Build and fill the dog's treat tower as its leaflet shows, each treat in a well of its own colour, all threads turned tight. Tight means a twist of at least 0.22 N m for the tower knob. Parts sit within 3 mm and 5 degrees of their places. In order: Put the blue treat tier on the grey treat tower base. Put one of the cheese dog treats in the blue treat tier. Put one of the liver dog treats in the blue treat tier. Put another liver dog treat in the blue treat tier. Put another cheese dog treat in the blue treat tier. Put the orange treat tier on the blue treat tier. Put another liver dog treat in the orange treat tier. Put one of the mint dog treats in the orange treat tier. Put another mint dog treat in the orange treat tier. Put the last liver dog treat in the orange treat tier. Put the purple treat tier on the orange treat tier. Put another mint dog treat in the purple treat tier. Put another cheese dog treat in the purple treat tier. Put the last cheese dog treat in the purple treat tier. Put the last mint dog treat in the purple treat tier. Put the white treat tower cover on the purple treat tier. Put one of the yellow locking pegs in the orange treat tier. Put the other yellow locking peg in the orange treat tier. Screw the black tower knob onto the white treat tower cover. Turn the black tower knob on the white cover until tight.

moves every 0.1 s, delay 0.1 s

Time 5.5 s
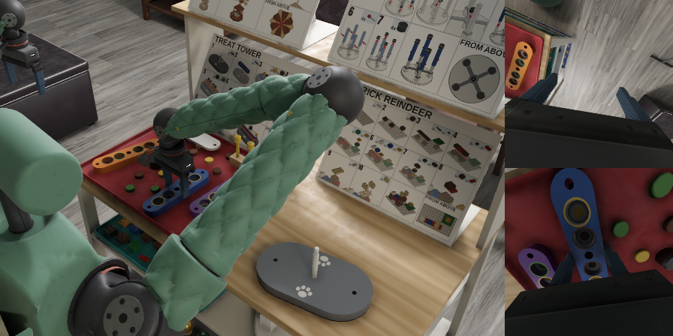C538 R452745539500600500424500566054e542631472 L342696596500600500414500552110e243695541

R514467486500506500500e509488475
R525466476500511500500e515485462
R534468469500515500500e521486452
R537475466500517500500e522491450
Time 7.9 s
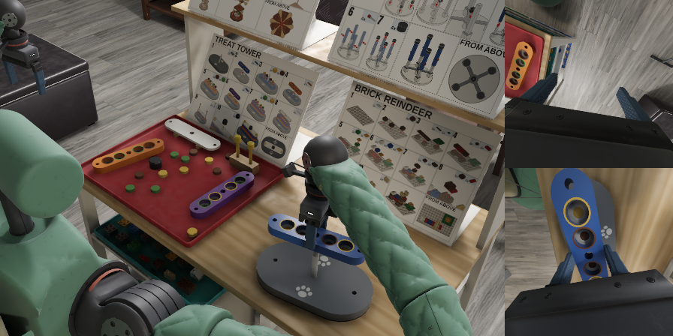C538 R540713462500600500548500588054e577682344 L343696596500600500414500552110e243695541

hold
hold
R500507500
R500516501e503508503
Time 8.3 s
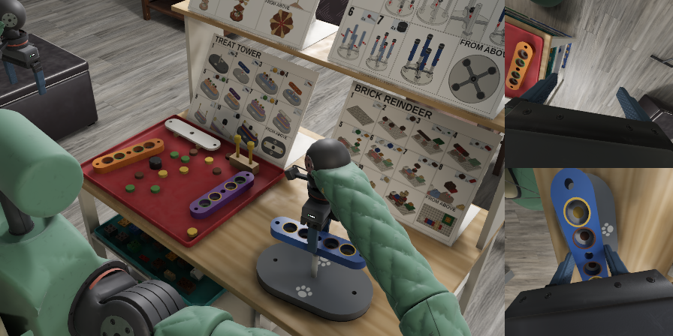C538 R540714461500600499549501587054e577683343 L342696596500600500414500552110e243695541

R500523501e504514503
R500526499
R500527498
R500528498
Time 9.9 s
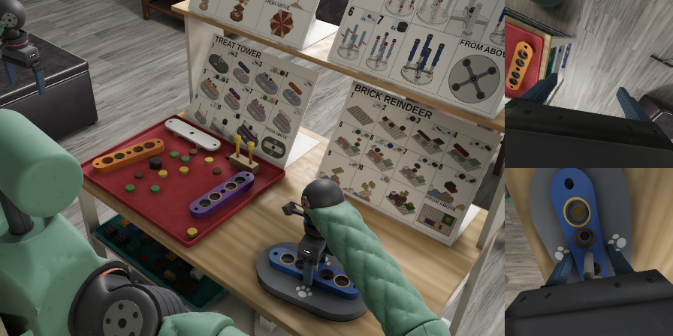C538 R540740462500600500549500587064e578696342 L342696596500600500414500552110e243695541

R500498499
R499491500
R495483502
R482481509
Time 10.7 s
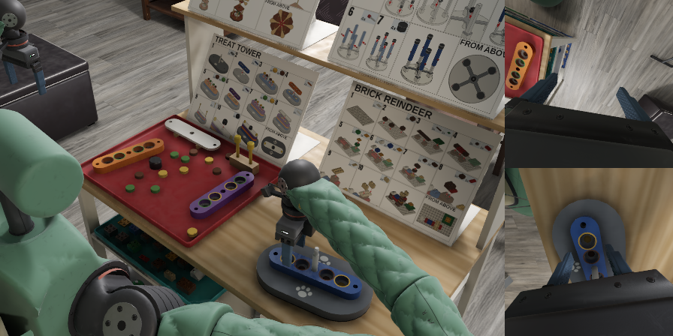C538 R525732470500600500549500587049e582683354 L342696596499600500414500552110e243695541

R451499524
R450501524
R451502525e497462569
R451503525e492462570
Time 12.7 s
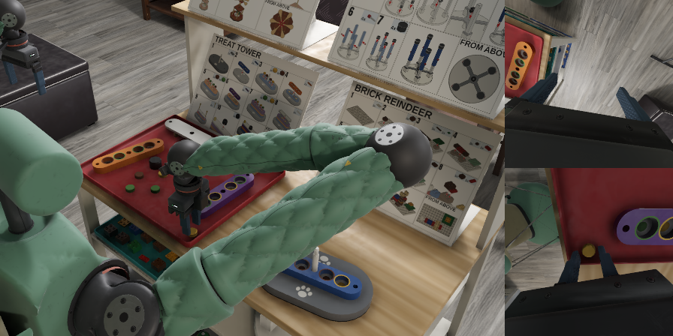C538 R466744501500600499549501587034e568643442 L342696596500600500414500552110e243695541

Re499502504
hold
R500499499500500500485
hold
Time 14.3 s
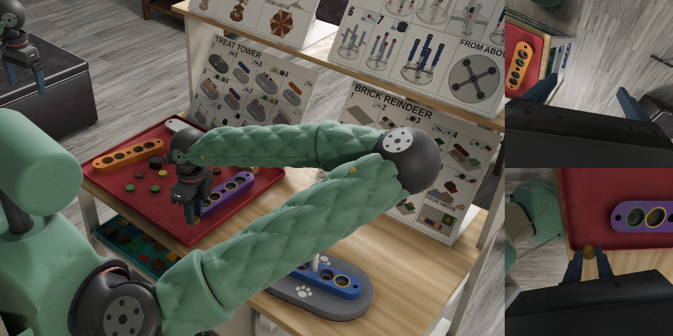C538 R469731499500600500549500587025e569639431 L342696596500600500414500552110e243695541

R541467477e517513440
R545474476e515518440
R547481474500500499500e514524440
R549485473e513531440
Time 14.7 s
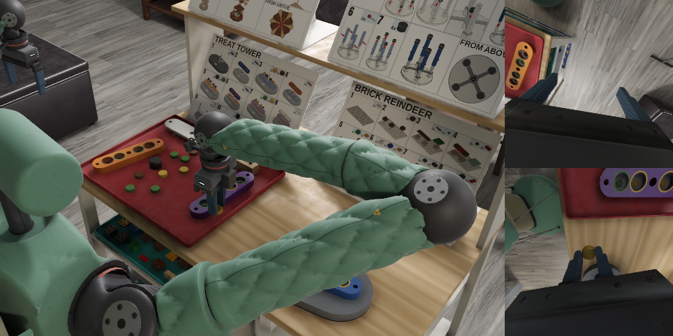C538 R486717490499600500549500587025e576644404 L343696595500600500414500552110e243695541

R550487472e511535441
R550490472e507536445
R550492472e504537449
R550493472e502539451
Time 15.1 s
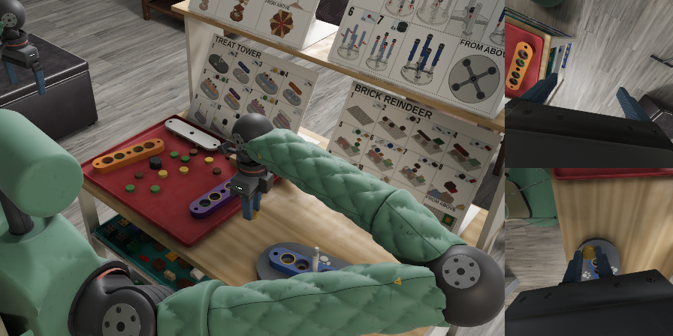C538 R506711479499600501549500587025e581658377 L342696596500600500414500552110e243695541

R551494472e499540453
R552495472e497541457
R551500472e495541461
R551505472e493540464
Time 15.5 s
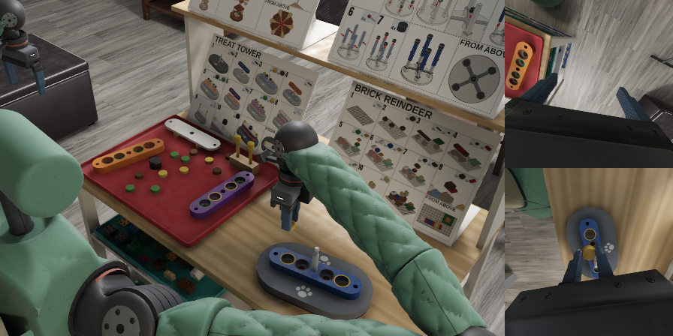C538 R528709468499600501549500587025e581676355 L342696596500600500414500552110e243695541

R549514473
R545523475
R535535481
R524541487
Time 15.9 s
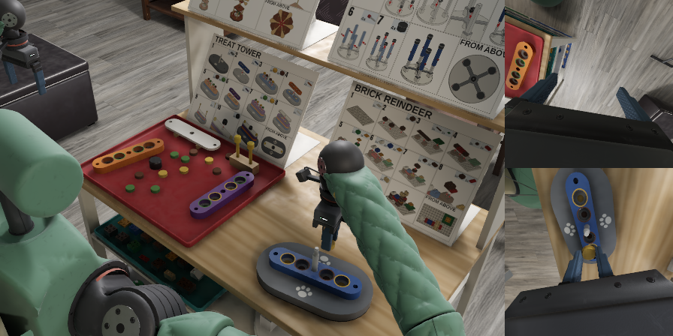C538 R548714457499600500549500587025e577695339 L342696596500600500414500552110e243695541

R514537492
R505524496
R501512499
hold
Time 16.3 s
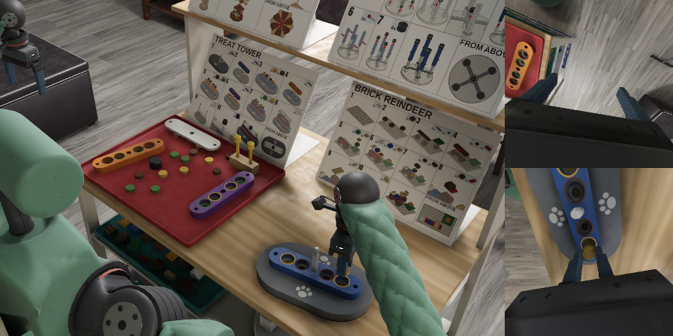C538 R555729453500600500549500587025e574704332 L343696595500600500414500552110e243695541

hold
R499499499
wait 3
R499500499
hold
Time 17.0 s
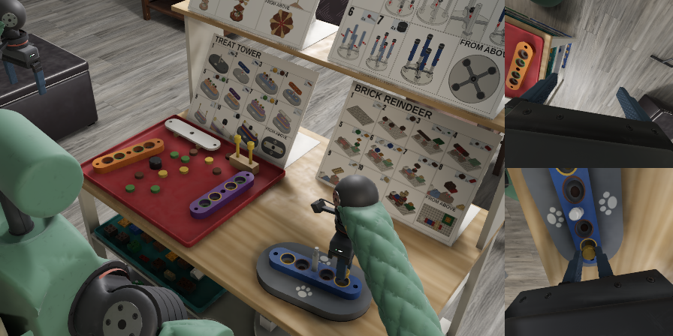C538 R555730453500600500549500587025e574704332 L343696596500600500414500552110e243695541

hold
hold
R499506499
R499513499
R500515499
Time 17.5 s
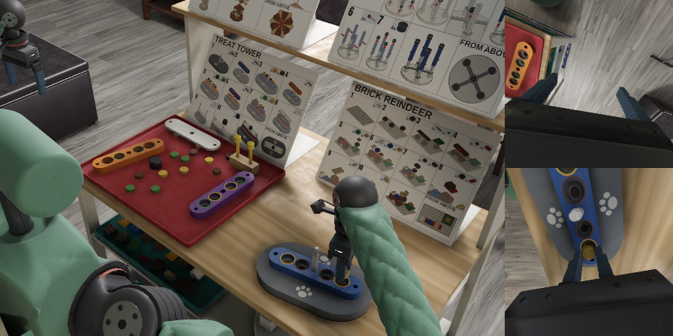C538 R555731453500600500549500587025e573704332 L343696596500600500414500552110e243695541

R500512499500500500510
R499507499
hold
R500499499
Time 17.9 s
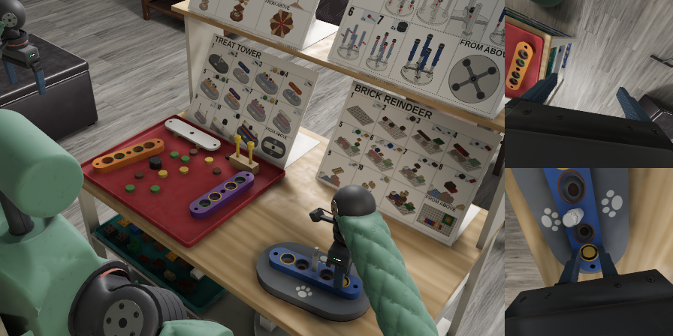C538 R555737453500600500549500587035e573705331 L343696596500600500414500552110e243695541

R500497499
R500488499
R499476500
R496462503
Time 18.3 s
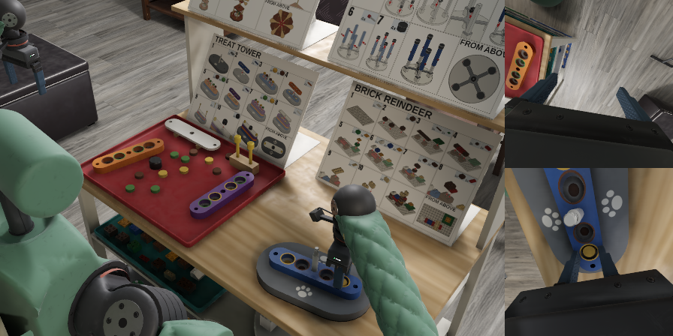C538 R555735453500600500549500587035e573705331 L343696596500600500414500552110e243695541

R491452507
R481454515
R471463522e513458534
R463481528
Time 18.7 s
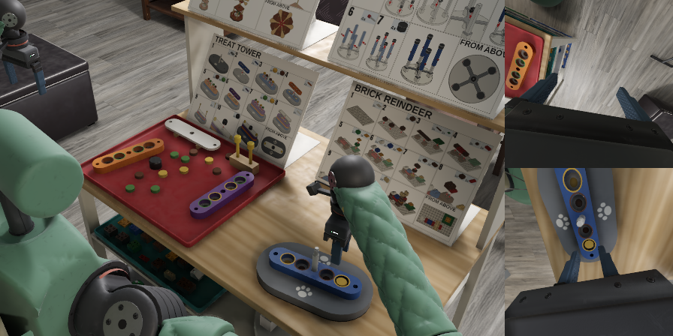C538 R550718457500600500549500587035e577697339 L343696595499600500414500552110e243695541

R456492533
R455503535
R456508534e508458550
R457509534e505457552
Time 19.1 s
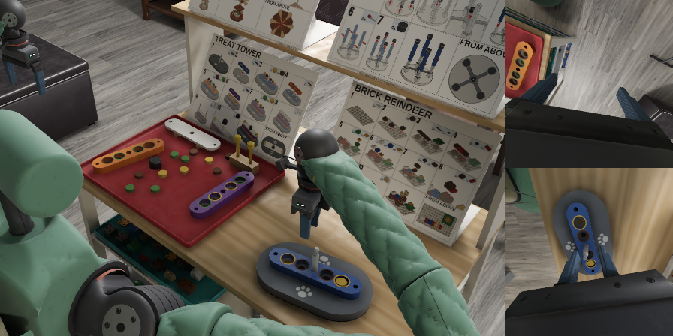C538 R534714470501600499550500587035e581678356 L342696596500600500414500552110e243695541

R457509534e503461556
R456509534e501465561
R456509534e498467563
R457509534e495469564
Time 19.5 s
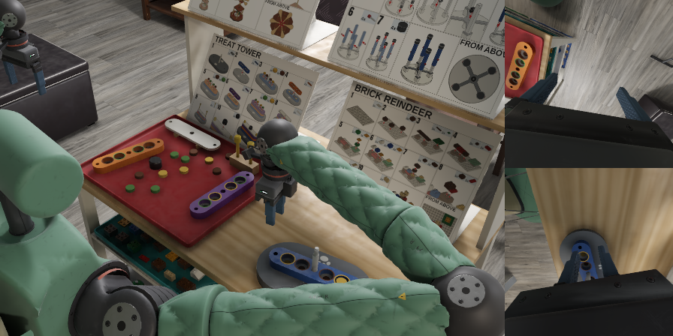C538 R515718485501600499550500587035e582661379 L342696596500600500414500552110e243695541

R457509533e492473565
R456508534e488475568
R457509534e486479567
R457509534e483482567
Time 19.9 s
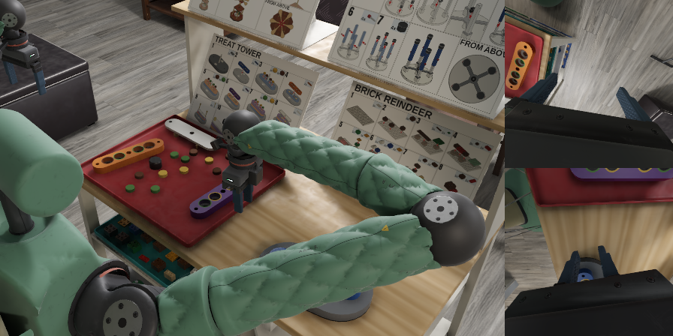C538 R497722500501600499549500587035e578648406 L342696596500600500414500552110e243695541

R457509533e480485566
R457508534e477488565
R457508534e475491564
R457509535e472494564
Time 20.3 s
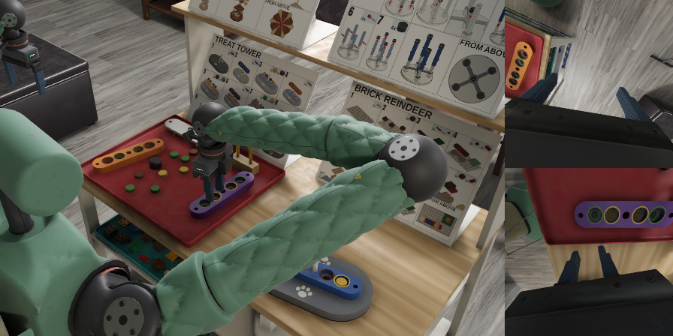C538 R478726514501600499549500587035e569640433 L342696596500600500414500552110e243695541

R457509534e470497561
R456509534e468499560
R457508534e467501556
R457508534e465503555
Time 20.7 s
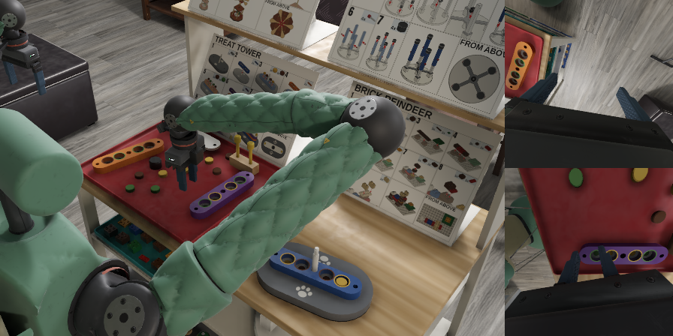C538 R460730529501600499549500587035e556637458 L342696596500600500414500552110e243695541

R456508535e463505553
R457508534e463507549
R457508534e461510548
R459507533e462510544
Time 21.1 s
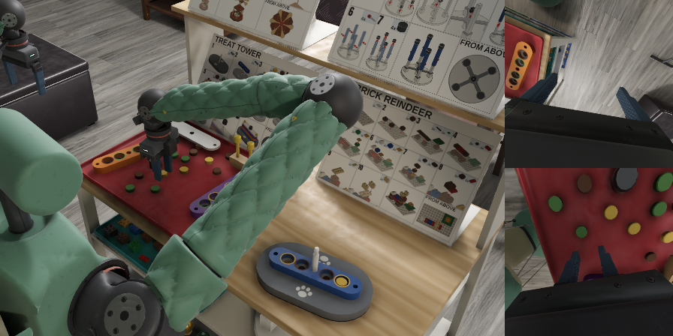C538 R441734544500600499549501587035e541637479 L342696596500600500414500552110e243695541

R461507531e463511540
R470506523 L501498498
R480503515
R491500506
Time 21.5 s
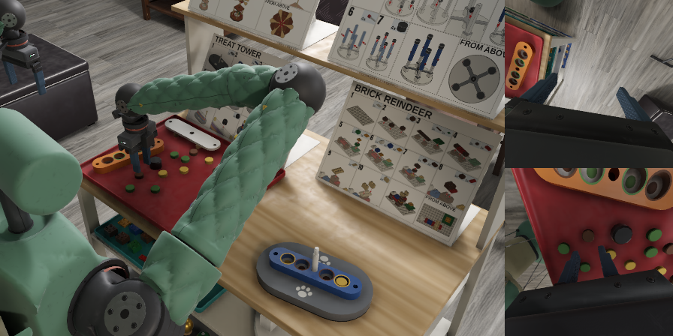C538 R425737557501600499550501587035e526640494 L342696596500600500414500552110e243695542

R498499501
hold
hold
R500508499
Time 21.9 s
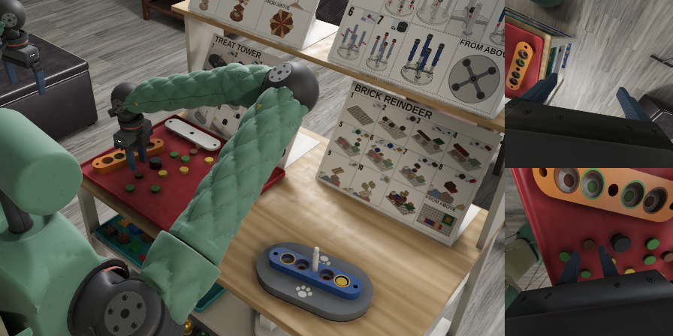C538 R423737559500600500549500587035e524640495 L343696595500600500414500552110e243695542

R499516499
R500519499
R501515499
R501509499
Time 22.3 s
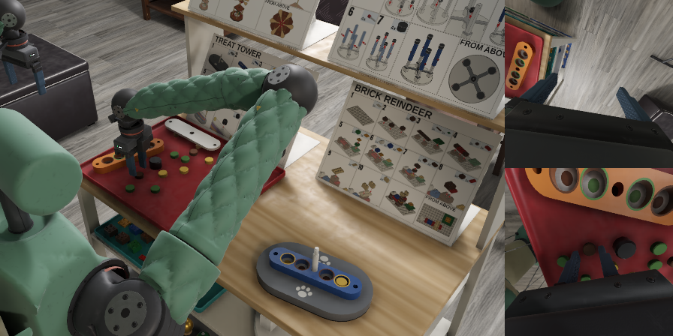C538 R422743559500600500549500587035e524643498 L342696596500600500414500552110e243695542

hold
hold
R500498499500500500484
hold
